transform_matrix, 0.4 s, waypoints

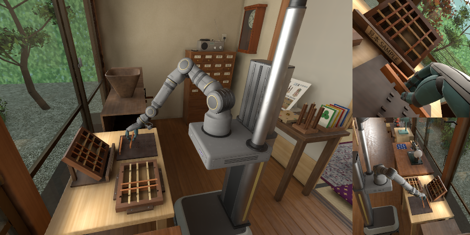R 493 -212 65, 14 -1 -99, 99 -2 14, 6, tips 13 29 104, 18 48 106, 4 47 105. Base. Camera 424 675 649, -20 -87 -45, -98 21 2
matrix: 0.021 0.990 0.139 0.493 1.000 -0.020 -0.007 -0.212 -0.004 0.139 -0.990 0.065; gripper: 0.006; thumb: 0.013 0.029 0.104; index: 0.018 0.048 0.106; middle: 0.004 0.047 0.105
base: 0.000 0.000 0.000

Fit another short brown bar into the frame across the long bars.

matrix: -0.383 0.916 0.122 0.480 0.924 0.383 0.021 -0.112 -0.027 0.121 -0.992 0.076; gripper: 0.004; thumb: 0.013 0.030 0.105; index: 0.018 0.047 0.105; middle: 0.004 0.046 0.105
